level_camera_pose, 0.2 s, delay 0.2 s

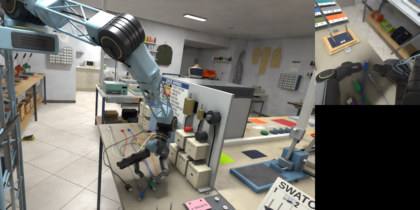R 7 485 655, -27 71 -65, -96 -15 24, 25, tips 0 -25 157, 30 125 157, 0 23 160, -30 125 157. Base. Camera 565, 3 24 97, 99 -11 0
R502621414473571435404485524025t500500500i500500500m500500500r500500500 B500500500

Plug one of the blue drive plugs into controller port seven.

R501625415455571446415483549026
